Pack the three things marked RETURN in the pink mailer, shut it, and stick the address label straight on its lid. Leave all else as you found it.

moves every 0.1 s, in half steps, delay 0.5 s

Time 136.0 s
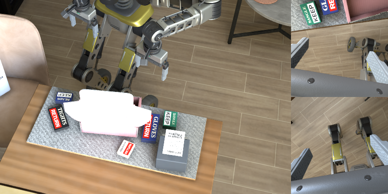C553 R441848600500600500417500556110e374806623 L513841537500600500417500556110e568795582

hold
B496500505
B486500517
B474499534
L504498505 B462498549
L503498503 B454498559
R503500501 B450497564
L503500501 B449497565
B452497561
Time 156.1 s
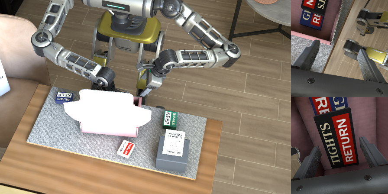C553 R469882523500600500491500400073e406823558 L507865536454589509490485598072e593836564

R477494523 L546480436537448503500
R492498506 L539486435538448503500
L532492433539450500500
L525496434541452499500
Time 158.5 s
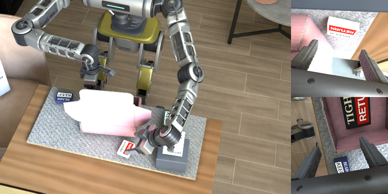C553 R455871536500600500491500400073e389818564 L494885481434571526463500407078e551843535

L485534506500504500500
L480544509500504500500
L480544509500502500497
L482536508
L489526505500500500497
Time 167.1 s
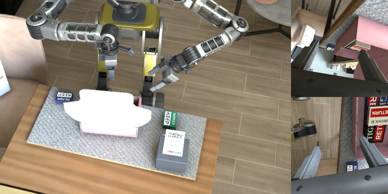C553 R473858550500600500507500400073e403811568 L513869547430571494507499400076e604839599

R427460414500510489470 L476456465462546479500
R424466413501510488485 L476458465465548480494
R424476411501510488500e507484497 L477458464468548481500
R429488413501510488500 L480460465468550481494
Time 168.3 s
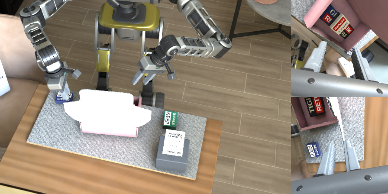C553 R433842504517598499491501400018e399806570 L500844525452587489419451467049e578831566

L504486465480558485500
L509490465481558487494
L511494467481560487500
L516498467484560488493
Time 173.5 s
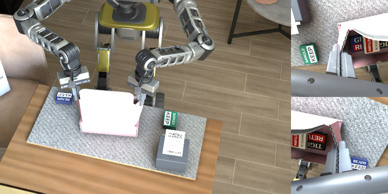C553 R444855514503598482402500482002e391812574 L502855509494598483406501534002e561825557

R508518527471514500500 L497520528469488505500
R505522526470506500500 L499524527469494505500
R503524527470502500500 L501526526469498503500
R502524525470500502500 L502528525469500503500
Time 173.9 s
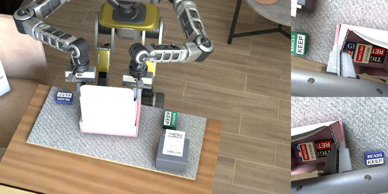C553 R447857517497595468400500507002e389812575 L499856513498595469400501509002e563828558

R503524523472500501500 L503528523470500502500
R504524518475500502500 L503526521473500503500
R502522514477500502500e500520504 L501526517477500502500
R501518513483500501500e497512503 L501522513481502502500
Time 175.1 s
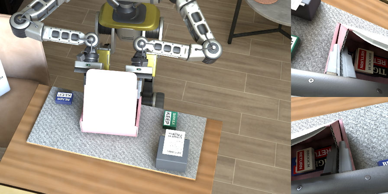C553 R448868529492564423401504513002e382824581 L499868524495563423400496504002e574842568

hold
R500492511504498500500
R501478528511498500500
R496470541518500492505
R489468544525504482500
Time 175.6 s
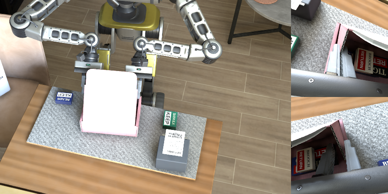C553 R449868529493564424401504513020e382824581 L499868524495563423400496504002e574842568

R481476537530508469507
R477490521532510458500
R472498510530512454508
R472500506529514452500
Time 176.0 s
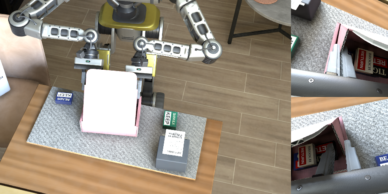C553 R448864534495570429401506512025e380821582 L499868524495563423400496504002e574843568

R474498505531514451508
R474498505531514451500e468496560
R481500502528514450509e475500553
R492502492526516451500e482508539
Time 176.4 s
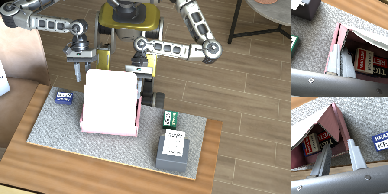C553 R443861540513583446407530523040e369819595 L499868524495563423400496504002e574843568

R502506484524518450509e491510524
R510508478521520449500
R513510475519520450509
R514510472519520450500
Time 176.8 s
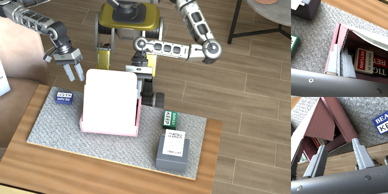C553 R438860540544582463431557545057e361820608 L499868524495563423400496504002e574842568

R514508472521520449507
R516508471521520449500
R524512470517518455506
R538518468511514467500
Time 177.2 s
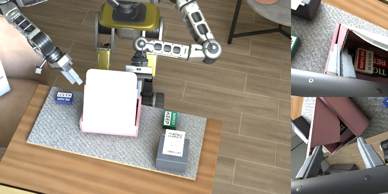C553 R440862536565568467460568561075e360823612 L499868524495563423400496504002e574842568

R544520472507508482500
R540518478503504492500
R528514485501502497486
R514506496
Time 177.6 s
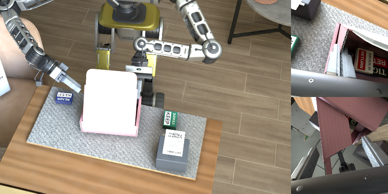C553 R443864529582546465496566575088e362831611 L499868524495563423400496504002e574842568

hold
hold
R500500500498500501489
hold
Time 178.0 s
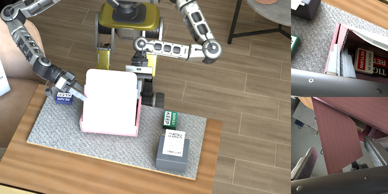C553 R452868524584539463505563577074e367837605 L499868524495563423400496504002e574842568

hold
hold
R500500500
hold
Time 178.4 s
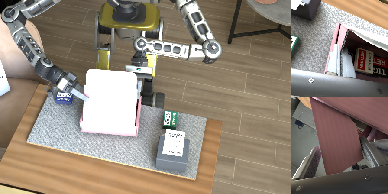C553 R452868524584539462505564577065e367837605 L499868524495563423400497504002e574842568

hold
L500504500504502498518
hold
L500502500503500501500
hold
L502492510504500500500
L503478527508502499500e501484493
L512464536519502498500
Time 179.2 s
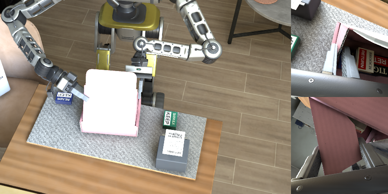C553 R452868524584539462505564577065e367837605 L499868524495564423400497505020e574842568

L530454533531502497500
L543446514541506495496
L546440486546510495500
L521432469538512496492e506434484
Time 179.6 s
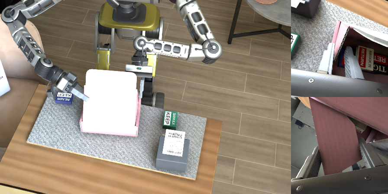C553 R452868524584539462505564577065e367837605 L500866527494566426400497505020e574841567

L477424464521512497500e469424465
L441426469509512496500e444426457
L424438477503510497500e435426461
L413456491502508499490e424444466
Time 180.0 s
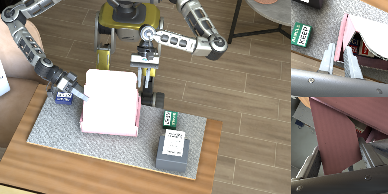C553 R452868524584539462505564577065e367837605 L508854530494585448400498509016e579832566

Re499498503 L404478505502506499500e414470473
L401498518502504499500e419474479
L401510524500504500500e422470487
L415514525
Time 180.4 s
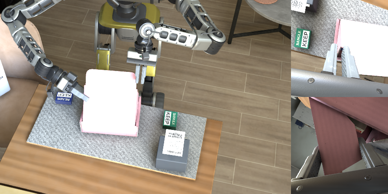C553 R452868524584539462505564577065e367837605 L495838523492590458402500518000e568815558

L435514522500502500500
L461516521498502501500
L485522531493502503500
L499526533490500502500
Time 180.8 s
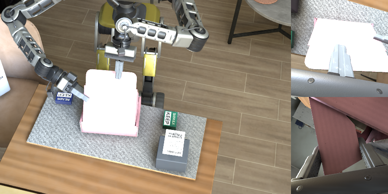C553 R452868524584539462505564577065e367837605 L476837526491591459402500521000e550808554

L504524524488500503500
L502526519488500503500
L503530516488502503500
L502534514486502504500
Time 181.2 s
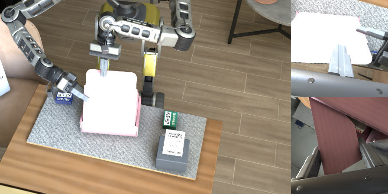C553 R452868524584539462505564577065e367837605 L466841532490590457403500522000e542809553

L503538512486500502500
L501538506486500502500
L500538500486500502500
L500538496486500504500e503514501
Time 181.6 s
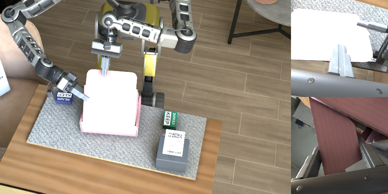C553 R452868524584539462505565576065e367837605 L467846536488585448403500522000e544812553

L500538489485500505500
L500536485484500503500
L501532482486500502500
L500526480486500502500
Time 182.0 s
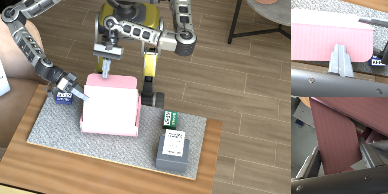C553 R452868524584539462505565576065e367837605 L467853537486577438403500522000e544816553

L499522478486500504500
L499520478490500502500
L501520478
L501518478500500500500e506518504
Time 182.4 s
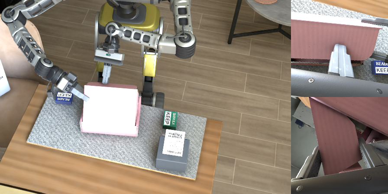C553 R452868524584539462505565576065e367837605 L467860534484567428403500522000e545819553

L500514476
L500512476
L500508476
L502506484
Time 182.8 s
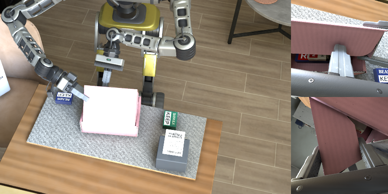C553 R452868524584539462505564576065e367837605 L466863530482562423403500523000e545822553

L503504497
L503500507
L505496515
L505494515
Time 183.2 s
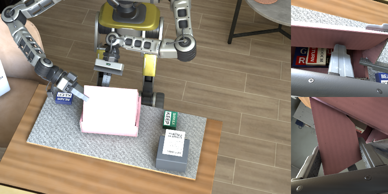C553 R452868524584539462505564577065e367837605 L466865527482562423403500523000e546824554

hold
hold
hold
R495504504500486511511 L501494502
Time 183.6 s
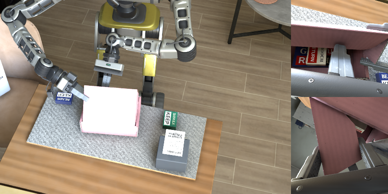C553 R452868524584539462505564577065e367837605 L466865528482562424403500523000e546824554

R492506506501474522500 L502490505
R486504502500466529500 L501494506500498500500
R485502500502460534500 L501496502
R484500498504460533500
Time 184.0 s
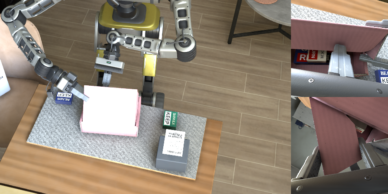C553 R452868524584540463503564577066e367836605 L467864530482562424403500523000e546824554

R486500498502464530500 L500500500
R490506502492472527500 L500510504
R492514506484478523500e502478490 L500520511
R495520509478482519500e495488502 L502528514
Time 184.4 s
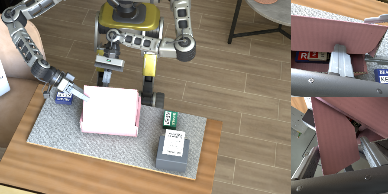C553 R449868524581556483474561575076e370832597 L467863531483562423402500522000e545824554

R496522511475486518500e490496511 L502530514
R498522510474488516500 L501532513
R497520508475490518500 L500532511
R496520506475490518500 L501534508e495512502
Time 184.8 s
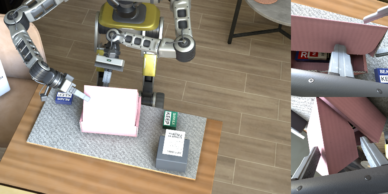C553 R447868524570571496446556563076e374828590 L467865533483562423402500522000e545825554

R496520506475490518500 L501532506
R498520505477492517500 L501520508
R498518505478494514500 L500506511
R498518505478494514500 L504498518
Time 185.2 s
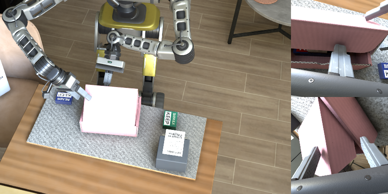C553 R446872526560579486432559544076e372827592 L467873536483562423402500522000e544829555

R498520505480494515500 L511494524504500498500
R497520503480494515500 L518488527510500498500
R498518501480496515500 L526480528516500497500
R498518501480498513500 L534474522524500494500
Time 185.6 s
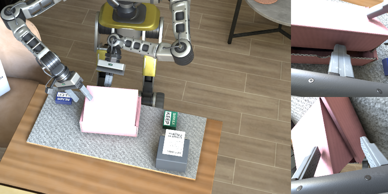C553 R446876527552582475424558531076e370826595 L467876538483562423402500522000e543831555

R498518501479498512500 L542472516527500492500e543470498
R498520501479498507500 L545470508528500494500
R500520500479498503500 L541470504526500495500
R500520500481500502500 L524482500516500497500
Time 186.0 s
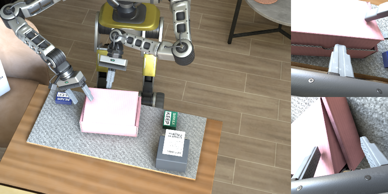C553 R445879527544582464417552519076e369827596 L471873544484567428402500522000e546831555

R500516500484500503500
R500512500489500500500 L500500500
R501510502494498501500e496502506
Re500498500
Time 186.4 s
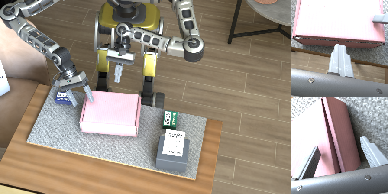C553 R445883527539577449414550509076e368829599 L481866546487582444402500522000e556825556

R501506502500500500500
hold
hold
hold
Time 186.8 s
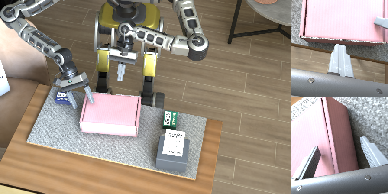C553 R445885527539572443414550504076e367832601 L482866546488583445402500522000e558824556

hold
R501484502 L517502488492510492500
R503460501504500505489 L533506476485520485510
R508436492517498514500 L553508466477530477507
R517430488534494527460 L567510455470538472510
R529436483542490536500 L578512448466540467500e585474534
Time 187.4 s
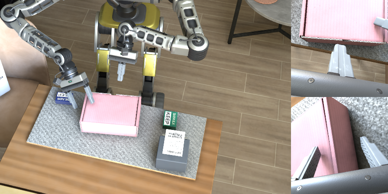C553 R445885527539572442414551504076e367832601 L482866546488583445402500522000e557824556

R538450481547490538465e593438393 L581514446466538463516e581476540
R538474481549490537500 L585512445465536461500e578482548
R535494485547490536500 L586514442466532458516e575486550
R523512492536492528500 L588516441466530458500e568492555
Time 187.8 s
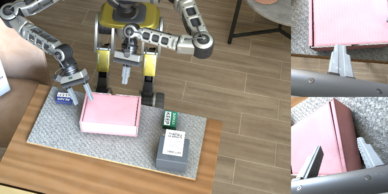C553 R446873526532583453409540509035e371824593 L492868539487574434411521541000e570821559

R511516495526494519500 L589514439465528456507e557496554
R502512499513498510500 L586516438464526454500
R500506500 L583518435466524452500e537516545
L575520436466520452500
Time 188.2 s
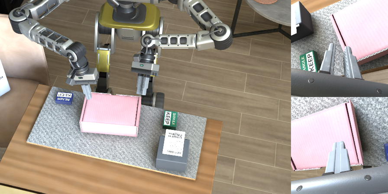C553 R455867522508599489401509510000e393814572 L511871526487558420436557552022e587817569

L563520439466518454500
L539520450475512463500e499526503
L519516463482506475500
L504508481490504487500
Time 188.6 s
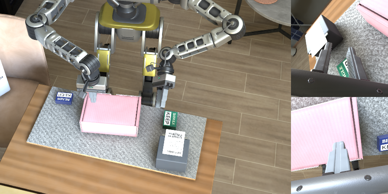C553 R456869521500600501400499508000e402813568 L530875512486540410472586543029e598818581

hold
hold
L497500479
L496500460
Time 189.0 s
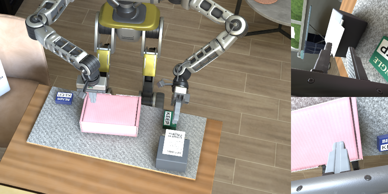C553 R456869521500600501400500508000e402814568 L539879502486527405500596527029e598823582

L494502457
L495504465
L497504479
hold
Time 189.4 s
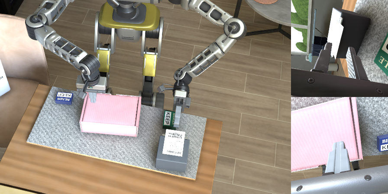C553 R456869521500600501400500508000e402813568 L540879500486524404504597524029e597823580

hold
L500500500500500500471
L500500500
hold
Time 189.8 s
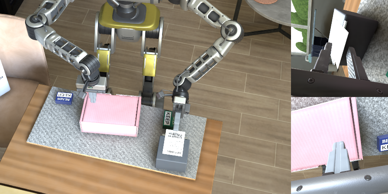C553 R456869521500600501400500508000e402813568 L539880491486524404503597524029e594824577

hold
hold
hold
L499482503
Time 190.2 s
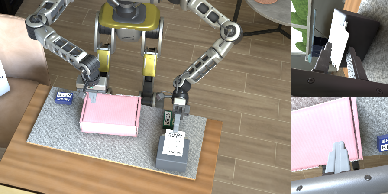C553 R456869521500600501400500508000e402813568 L539879491486523404503597523000e594824577

L499458503502502499500
L493442503502510499500e517464514
L485442500503520501500e519464518
L461432502503536501500e521464523
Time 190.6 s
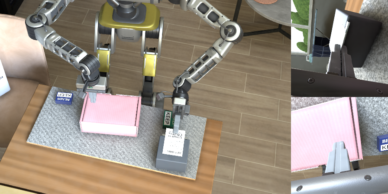C553 R456869521500600501400500508000e402813568 L539879491486523404503597523000e594824577

L435424511503550501500e521466523
L417426519502556504500e510476513
L408440523502558504500e503492503
L406456529500556504500
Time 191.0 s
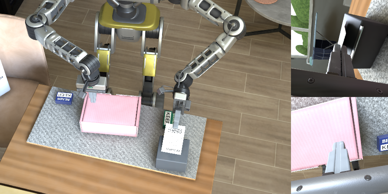C553 R456869521500600501400500508000e402814568 L536867491475525406506597525000e598817580

L406472535499556503500
L412490539499554503500
L418504541498552505500
L422520546497552508500
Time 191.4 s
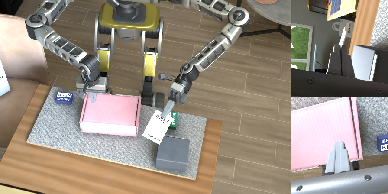C553 R456869521500600501400500508000e402814568 L520853494443525422513597522000e600812583

L426532550496554511500
L437552556494556511500
L450568559494556511500
L466566548496548511500
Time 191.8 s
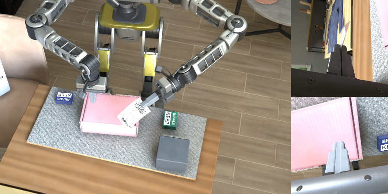C553 R456869521500600501400500508000e402813568 L500850503416523451518597514000e596827580

L482552534497538508500
L494532520498524505500
L499512507
hold
